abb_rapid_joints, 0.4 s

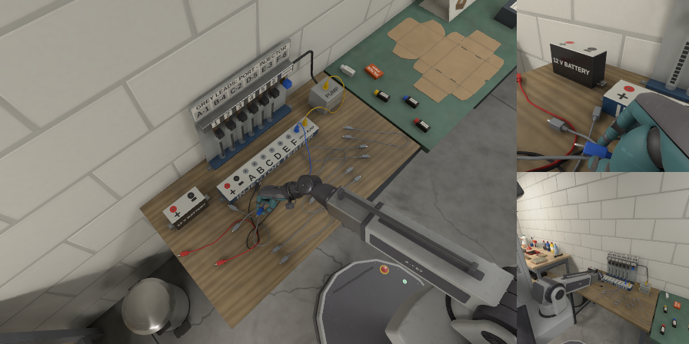R joints -17 70 105 49 -43 -27, 625 316 836, -23 48 -85, 90 44 0, 0, tips 15 40 123, 15 66 123, 7 33 71, -8 28 64, -17 31 57. Torso joints 696. Base. Camera 305 491 1949, 38 -20 -90, -50 -87 -2
MoveAbsJ [-16.7,70.1,105.4,48.8,-43.5,-26.8], vmax, fine, tool0;
g_MoveTo 0.0;
Set_thumb [14.9,39.7,122.7];
Set_index [15.2,65.7,122.6];
Set_middle [7.0,32.8,70.9];
Set_ring [-7.6,28.3,64.4];
Set_little [-16.7,31.1,56.8];
Set_torso [695.8];
Set_base [0.0,0.0,0.0];

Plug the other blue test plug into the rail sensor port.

MoveAbsJ [-15.2,67.7,120.3,50.4,-42.7,-30.8], vmax, fine, tool0;
Set_thumb [18.0,63.0,111.6];
Set_index [19.2,43.9,116.7];
Set_middle [7.0,32.7,70.5];
Set_ring [-7.8,28.3,63.0];
Set_little [-15.9,30.7,58.4];
Set_base [0.0,0.1,0.0];
